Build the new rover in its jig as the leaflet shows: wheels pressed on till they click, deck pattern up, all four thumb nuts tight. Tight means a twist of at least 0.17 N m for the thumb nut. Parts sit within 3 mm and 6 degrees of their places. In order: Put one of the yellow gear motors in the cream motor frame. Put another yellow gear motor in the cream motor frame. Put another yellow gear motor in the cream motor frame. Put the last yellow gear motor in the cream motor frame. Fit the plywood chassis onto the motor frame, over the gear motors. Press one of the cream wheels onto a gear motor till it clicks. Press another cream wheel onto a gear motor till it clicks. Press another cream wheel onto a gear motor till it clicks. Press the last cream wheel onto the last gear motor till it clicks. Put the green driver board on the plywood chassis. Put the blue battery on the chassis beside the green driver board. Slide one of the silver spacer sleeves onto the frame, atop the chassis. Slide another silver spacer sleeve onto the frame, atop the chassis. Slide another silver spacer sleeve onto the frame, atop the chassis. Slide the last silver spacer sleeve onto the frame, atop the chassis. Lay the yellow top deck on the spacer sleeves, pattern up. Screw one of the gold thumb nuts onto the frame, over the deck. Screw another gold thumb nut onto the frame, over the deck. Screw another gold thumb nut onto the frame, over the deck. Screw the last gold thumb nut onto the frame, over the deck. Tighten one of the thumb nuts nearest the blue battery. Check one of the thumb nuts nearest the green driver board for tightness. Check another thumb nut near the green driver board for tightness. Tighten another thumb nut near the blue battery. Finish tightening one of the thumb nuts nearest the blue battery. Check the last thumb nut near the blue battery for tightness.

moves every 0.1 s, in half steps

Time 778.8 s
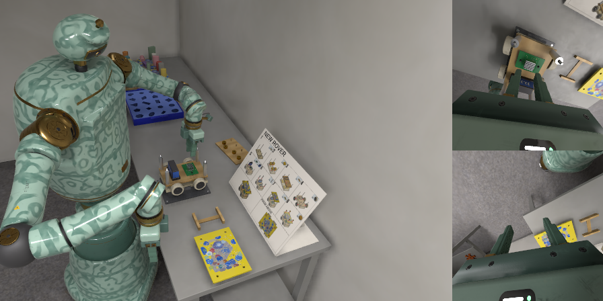C536 R461699396500600500485500599062e399653361 L476708523493600497552501415027e459673591

B501497500
B505490500
L499500497 B510479499
B514467499
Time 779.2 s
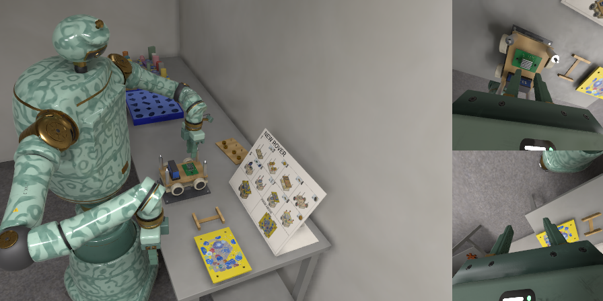C536 R462698392500600499485501599062e400653356 L477708519494600497552501415027e461673586

B518457500
B522450500
B524445499
B526441499
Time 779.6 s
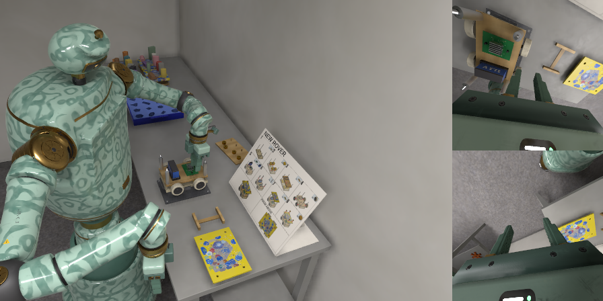C536 R469698370500600500486500599062e407653335 L484708497493600497552501415027e467673565

B526440500
B525442500
B524446499
B521452499
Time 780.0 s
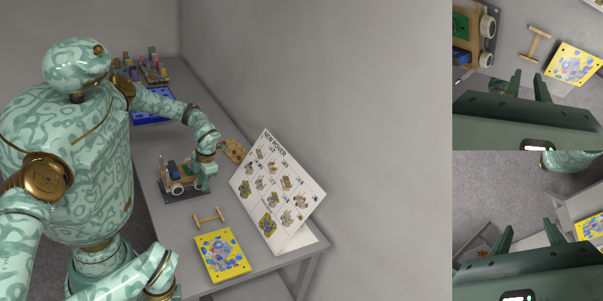C536 R476699343500600500486500599062e414653309 L492708470493600497552501415027e475673539

B517461500
B513470500
B508482500
hold
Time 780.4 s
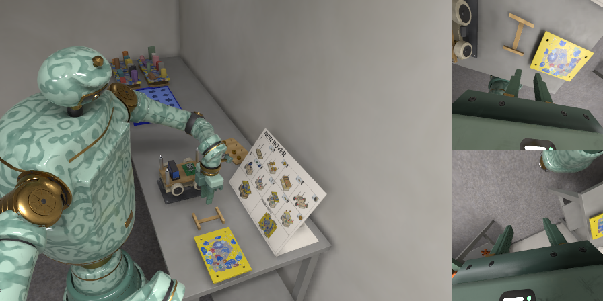C536 R481699329500600500486500599062e418653296 L496708457493600498552502415027e479673525

hold
hold
hold
hold
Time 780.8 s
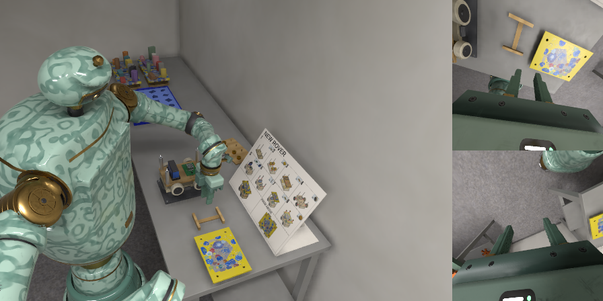C536 R481698330500600500486500599062e418653295 L496708457493600497552501415027e479673525

R501504512500500500480 L509508495500502500515
R502510529501498498500 L522518490
R505522553501494498500 L540536479499504502500
R506532573501494498500 L561552468499506502500
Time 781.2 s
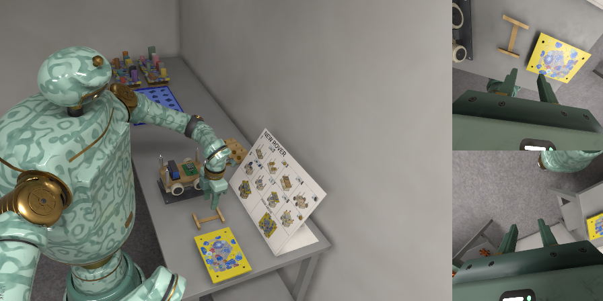C536 R481701336501600500484500599042e421656297 L501712454493600497550501414042e480676521

R510542595502492496500 L577566460497508501500
R510546608502490496500 L586572456496510500500e490552410
R511548617502490496500 L589576455497510501500e491544399
R511548615502490495500 L583574458497508501500
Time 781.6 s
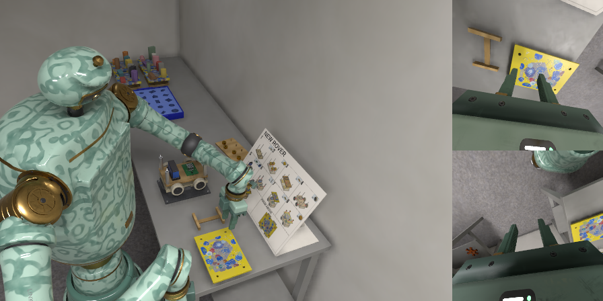C536 R483711357503600501478500597042e433668305 L518728446489599496545501410042e479685503

R510548614502490495500e554570571 L569564465498508499500
R509548616502490495500e550568578 L554548472497506497500
R508550618502490495500e545564584 L534528483497504497500
R509550616501490494500e539558588 L519512491
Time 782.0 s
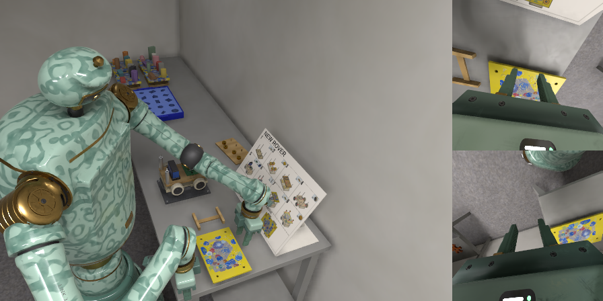C536 R486722382506600503471499596042e444682321 L529738440487599495540501409042e481685488

R509548616501490494500e532554594 L508504497
R510548614502490495500e524548597
R509548612502490496500e518544596
R508544603502490496500e511536591 L500498500
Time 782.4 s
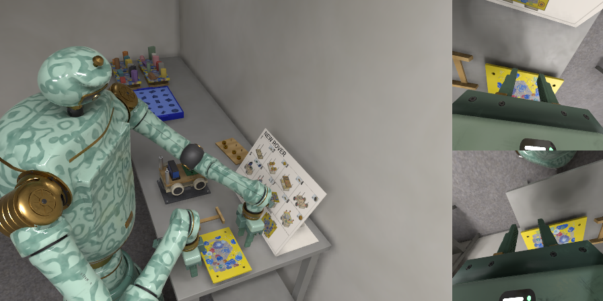C536 R488732406509600504464500593042e451692342 L531739439489599495540500408042e481684488

R508536585502492496500
R506528564502494495500
R502518538
R500510520
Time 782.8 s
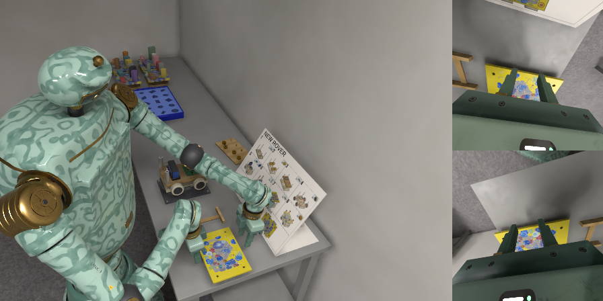C536 R489739420511599505460500592042e452696355 L531739439489599495540500408042e481684488

hold
hold
hold
hold
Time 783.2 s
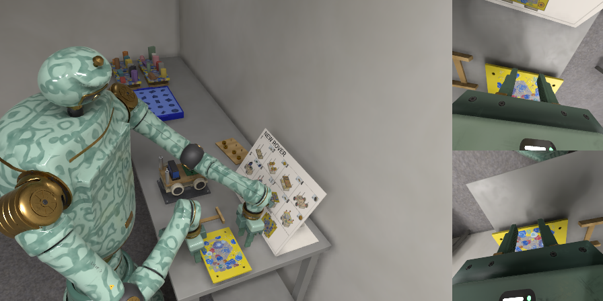C536 R489739421511599505460500592042e452696355 L531739439489599495540500409042e481684488

hold
hold
R500500500
R501500498
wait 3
R500504500 L500506500
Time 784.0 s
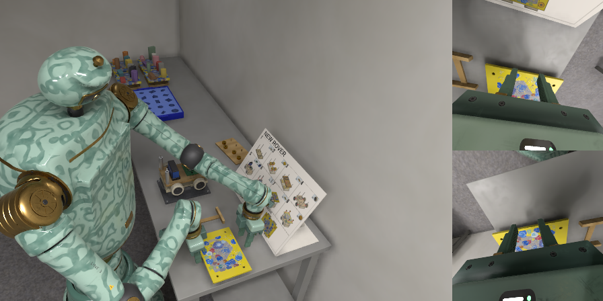C536 R489739421511599505460500592042e451696355 L531739439489599495540500409042e481684488

R503510499 L500516500
R504520500 L500530500
R507528499 L499540497500502500500
R510534498 L496540498
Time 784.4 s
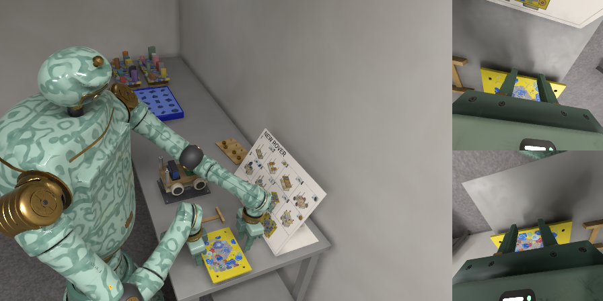C536 R490742421511599505460500592042e451697356 L531744439489599495540500408042e480685486

R512534499 L495534498
R509530500 L495522498
R506522501 L495510496
R504512502 L496504498
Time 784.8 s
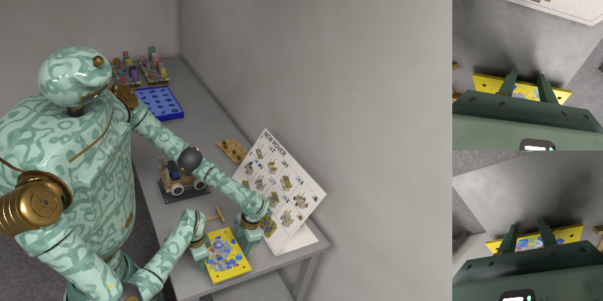C536 R492749420511599505460500592042e450698357 L530750439488599495539500408042e479686485

R503506503
hold
hold
hold
R502498501 L498500499
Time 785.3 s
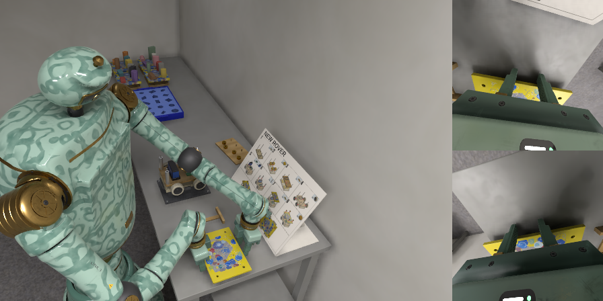C536 R493751421511599505460500592042e450698357 L530750438489599495539500408042e479686485

R507498503 L493500497
R513498506 L487500494
R515498507 L484500493
R516498507 L481502489
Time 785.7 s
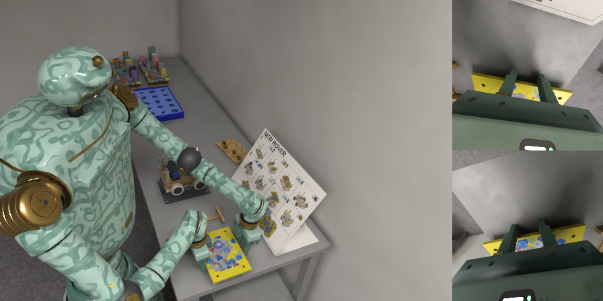C536 R494751421510599505460500592042e450698358 L529750439490599496540500408042e479687486

hold
L482504487
R515498505
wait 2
R515496505
R515494505 L482500487
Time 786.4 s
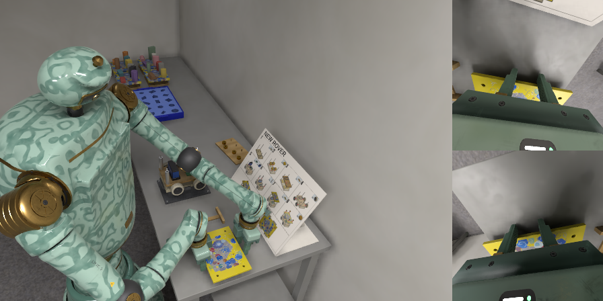C536 R494751421509599505460499592042e451698358 L529750439491600496540500409042e478687486

R515488505 L482494487
R515480505 L482488487498500505500
R515472505 L482482487
R515466505 L482476485
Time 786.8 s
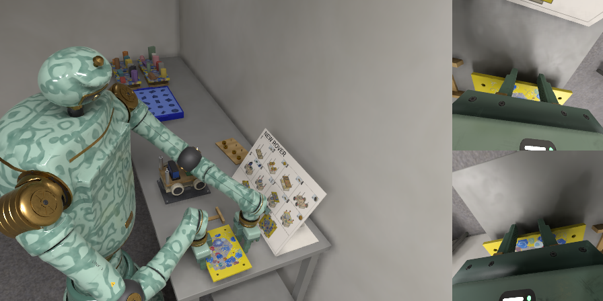C536 R493749421509600505460499591042e451697358 L529747439491600497541501409042e479687487

R515466505 L482478485
R515472505 L482482485
R515480505 L482490487
R515486505500502496500 L482496485
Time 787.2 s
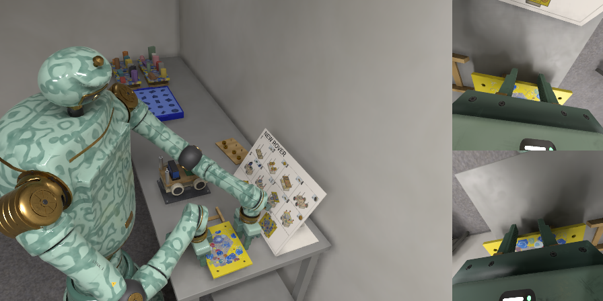C536 R493744421509599505460499591042e452696358 L529743439491600497541501409042e479686488

hold
hold
hold
R515488505 L480500486
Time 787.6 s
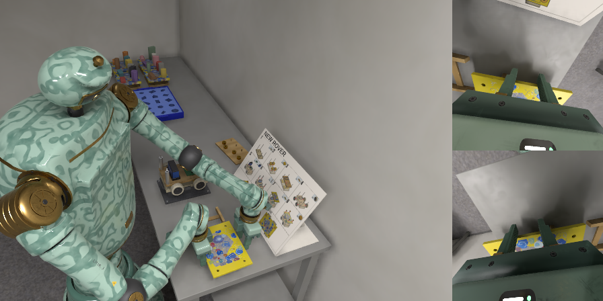C536 R493744422508600504460500592042e453696358 L529742439491600497540500409042e479686488

R515482505 L482494487
R516472503 L482484485
R516464503 L482476485
R516454503 L481466485
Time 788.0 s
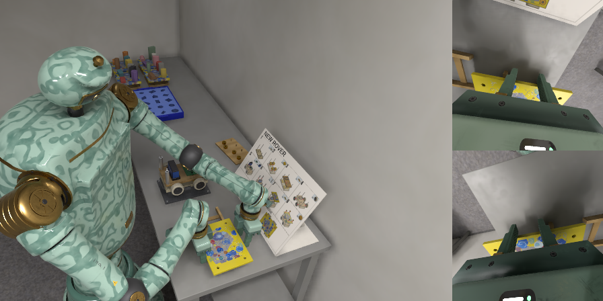C536 R493739422508600504460500592042e454695358 L529738439491600497541501409042e480686489

R515446505 L482456487
R516436503 L482444485
R516428503 L482438485
R516424503502502495500 L481432485
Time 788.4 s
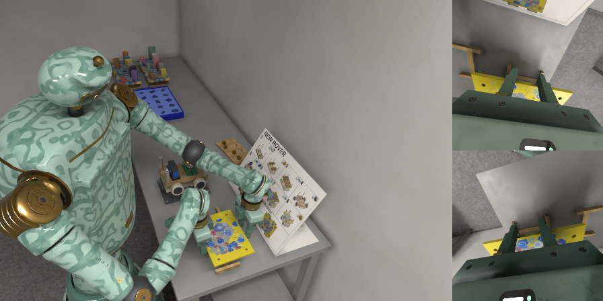C536 R494727422509600504460500592042e459691357 L530726439492600497541501409042e483682491

R515422505 L480430486
R516422503 L481432485
R516424503 L481434485
R516432503 L481442485
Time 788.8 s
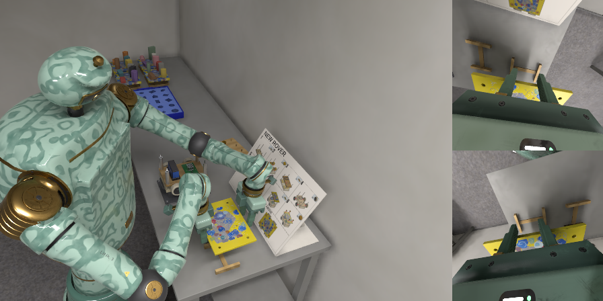C536 R494712422509600504460500592042e467681355 L530711439492600498541501409042e488675493

R516440503e527460499 L481448485e522458514
R516450503e520470500 L481458485e519464511
R516460503 L481468485
R515470505 L481480485
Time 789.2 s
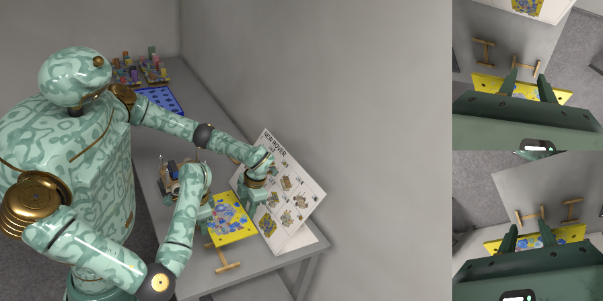C536 R494704422509600504460500591042e472673354 L530703439492600498541501409042e491667496

R516480503 L481488485495502506500
R514488502 L479494484
hold
R516492503
hold
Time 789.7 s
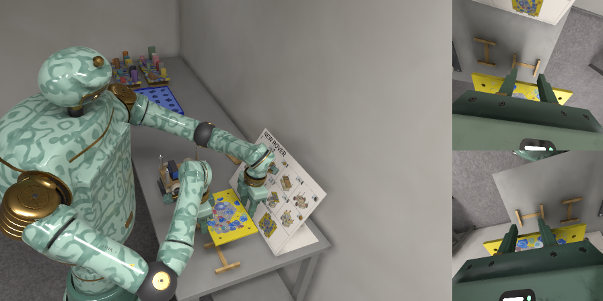C536 R493703422508600504460500592042e473671354 L530702439492600498541501409042e492666496

hold
B500500501
B500500503
B500500505
B500500507
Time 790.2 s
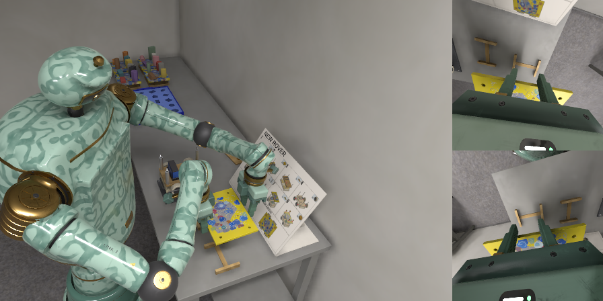C536 R494703422508600504459500591042e474671354 L530702440492600498541501409042e492666497

B500500510
B500500512
B500500513
B500500514
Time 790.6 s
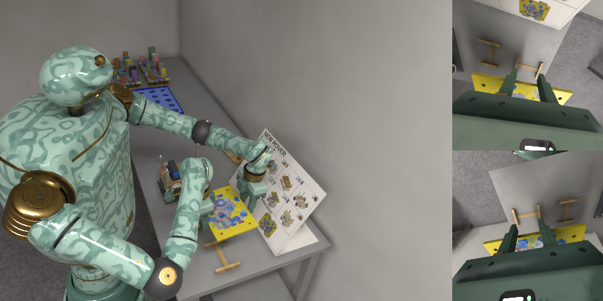C536 R494703425508600504456500590042e476671357 L529702445492600497544501410042e489666500

B500500515
B501500516
R515494505 B501500517
B500500518
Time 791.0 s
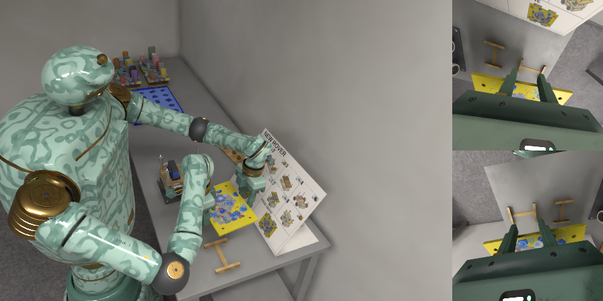C536 R494703430508600505452500588042e480671361 L529702451492600497549501413042e486666504

B500500518
B500500518
B500500517
B500500516
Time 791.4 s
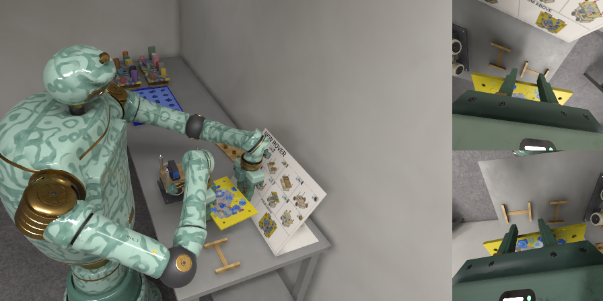C536 R494703435508600505447500585042e484671365 L528702457492600496553501415042e482666509

B500500515
B500500514
B500500512
B500500511
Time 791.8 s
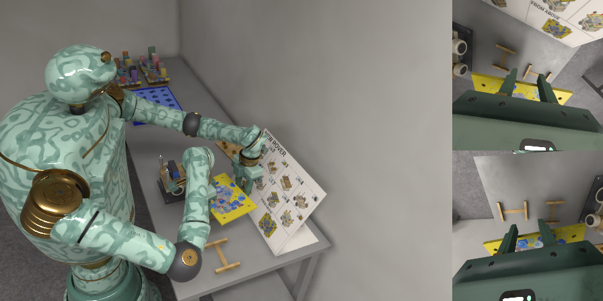C536 R494703438508600505444500583042e486671368 L527702462492600496556501417042e479666512

B500500509
B500500507
B500500504
B500500502
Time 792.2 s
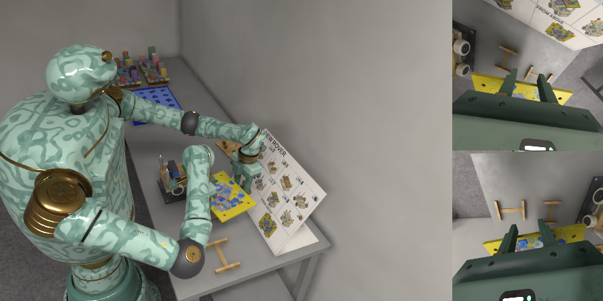C536 R494703441507600505442500582042e488671370 L526702465492600496558501419042e477666514

hold
B500500502
B500500505
B500500507
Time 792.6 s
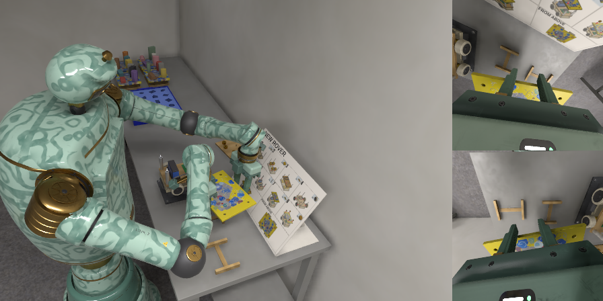C536 R494703442507600506441500581042e488671371 L525702467492600496559501419042e477666514

B500500508
B500500510
B500500512
B500500514
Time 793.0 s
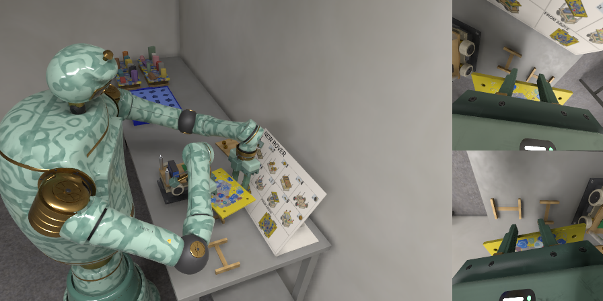C536 R493703445507600506439500579042e490671374 L524702471492600496562501421042e474666516

B501500515
B501500516
B500500517
B500500517
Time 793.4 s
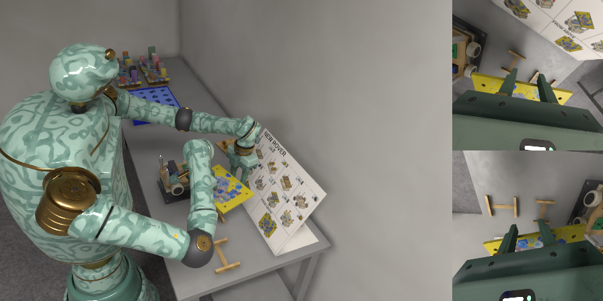C536 R493703449507600506435500576042e493671378 L523702476492600495565501424042e471666520

B500500518
B500500518
B500500517
B500501516
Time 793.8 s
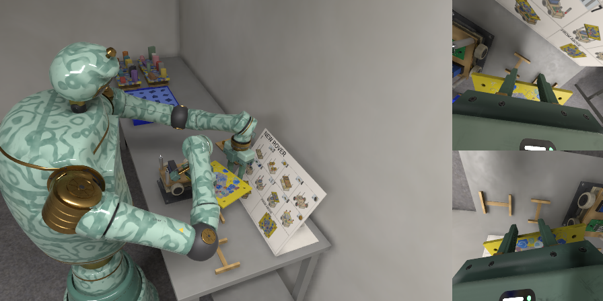C536 R492703454507600506431500573042e495671383 L520702483493600495569501428042e466666523

B500501516
B500500515
B500500513
B500500511
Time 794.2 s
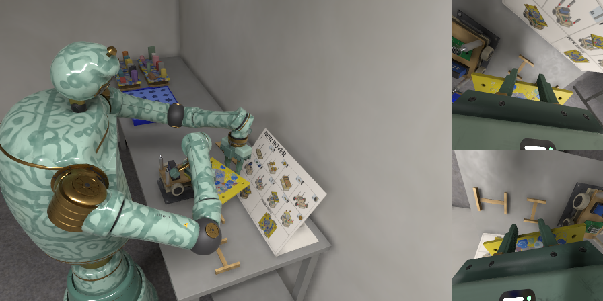C536 R491703458506600507428500570042e497671387 L518702488493600495572501431042e462666526

B500500509
B500500507
B500500505
B500500503
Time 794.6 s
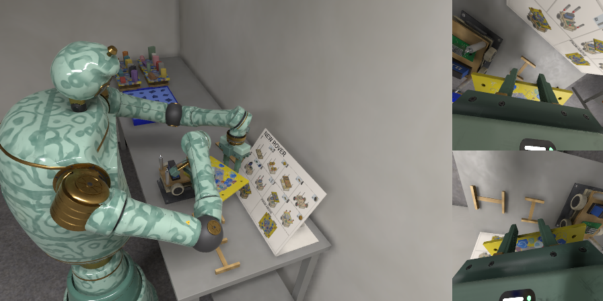C536 R490703460506600507427500568042e498671390 L517702490493600494573501432042e460666528

hold
B500500502
B500500504
B500500506
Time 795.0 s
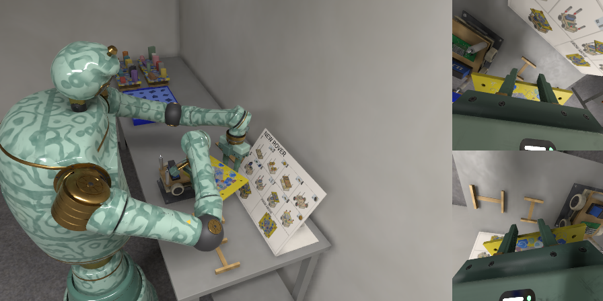C536 R490703461506600507426500568042e499671390 L516702491493600494574501433042e459666528

B500500508
B500500510
B501500512
B501500513
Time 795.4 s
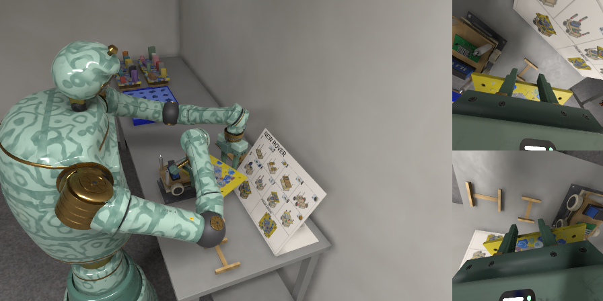C536 R489703464506600507424500565042e500671393 L514701495493600494576501435042e456666530

B500500514
B500500516
B500500517
B500500518
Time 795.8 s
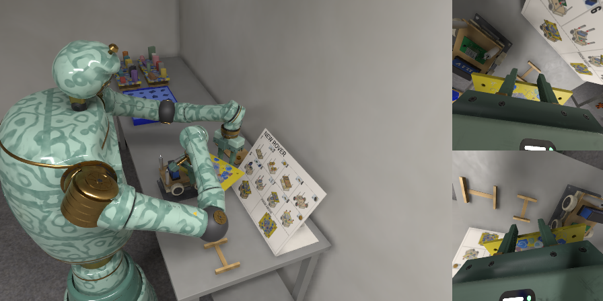C536 R488703468505600507421500562042e502671398 L511702500494600494579501439042e452666532

B500500518
B500500518
B500500517
B500500516
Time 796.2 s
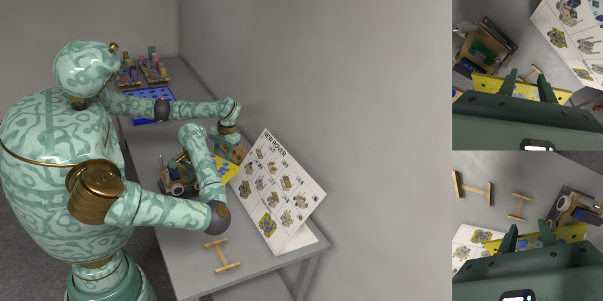C536 R486703472505600508418500557042e503671403 L508702506494600494582501443042e447666535

B500500515
B500500515
B500500513
B500500511
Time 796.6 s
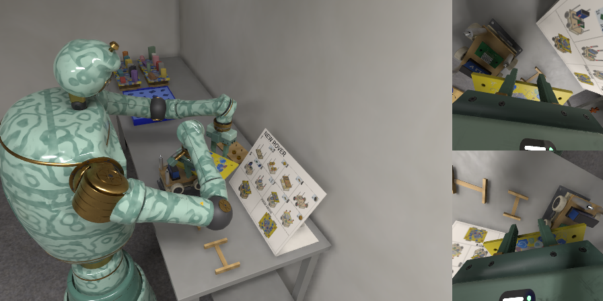C536 R484703476505600508416500554042e505671408 L505702510494600493584501446042e442666537

B500500510
B500500508
B500500505
B500500503
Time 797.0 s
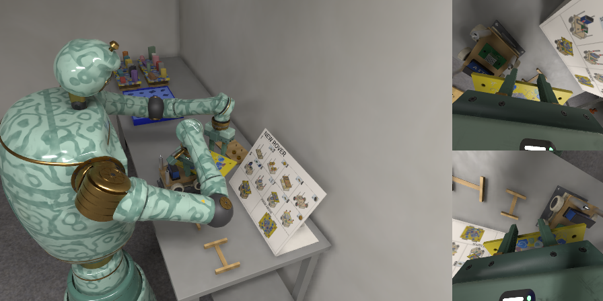C536 R483703478505600508415500552042e505671410 L503702513494600493585501448042e440666538

hold
B500500502
B500500504
B500500506
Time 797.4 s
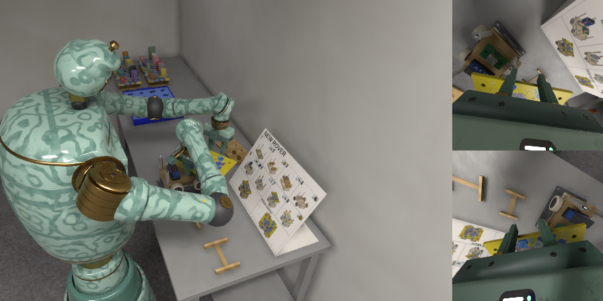C536 R483703478505600508414500551042e505671411 L502702514494600493586501449042e439666538

B501500508
B501500510
B500500512
B500500514
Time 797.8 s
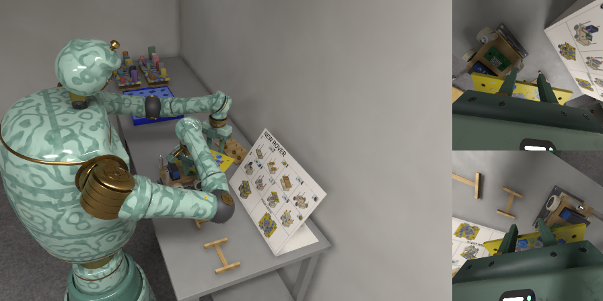C536 R482703481504600508413500549042e506671414 L500702517495600493588501452042e436666539

B500500515
B500500516
B500501517
B500501517
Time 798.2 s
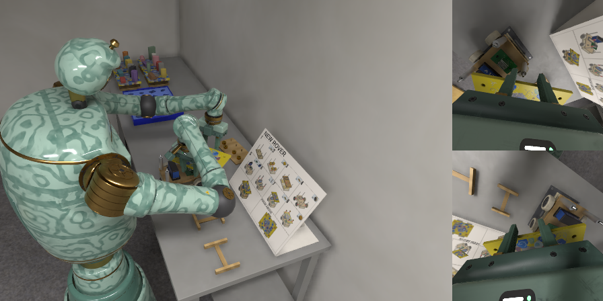C536 R479703485504600508410500544042e507671419 L496702522495600493590501456042e431666541

B500500517
B500500518
B500500517
B500500516
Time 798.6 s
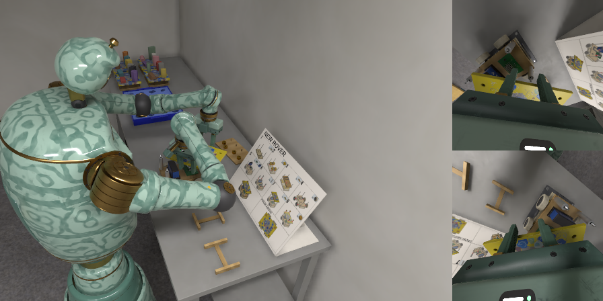C536 R476703489503600509408500540042e507671425 L491702527495600492592501460042e425666543

B500500515
B500500513
B500500511
B500500509
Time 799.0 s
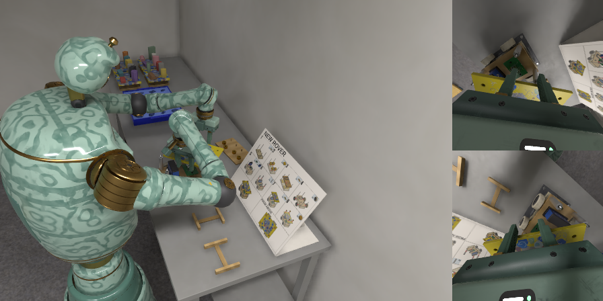C536 R474703492503600509407500537042e507671429 L488702530496600492593501464042e421666544

B500500507
B500500505
B500500503
hold
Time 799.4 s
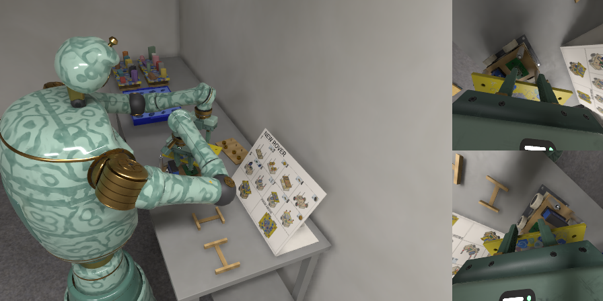C536 R473703493503600509406500535042e508671431 L486702531496600492594501465042e419666544

hold
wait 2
R508494512506500496500 L495502478491498500500
R509494513506496496500 L492502479491496500500
R509494513505492498500 L489502482493492501500
